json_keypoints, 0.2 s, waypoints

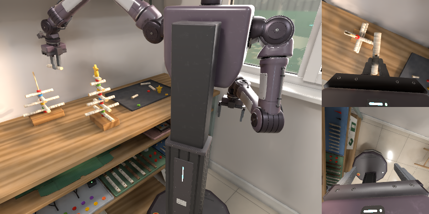R 307 -105 23, 0 0 -100, 0 -100 0, 110. L -29 792 303, 1 17 -98, 100 -8 0, 19. Base. Camera -751 -184 611, 80 39 -47, 43 -90 -1
{"right": {"points": [307.7, -105.1, 142.7, 307.5, -40.2, 22.6, 307.4, -170.2, 22.8]}, "left": {"points": [-30.5, 771.3, 421.7, -9.6, 790.4, 303.5, -48.2, 793.5, 303.5]}, "base": [0.0, 0.0, 0.000]}

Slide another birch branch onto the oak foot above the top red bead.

{"right": {"points": [307.8, -104.9, 142.6, 307.7, -40.1, 22.5, 307.7, -170.1, 22.6]}, "left": {"points": [-93.1, 815.2, 434.9, -76.5, 831.3, 316.7, -95.6, 838.3, 316.8]}, "base": [0.1, 0.2, 0.001]}
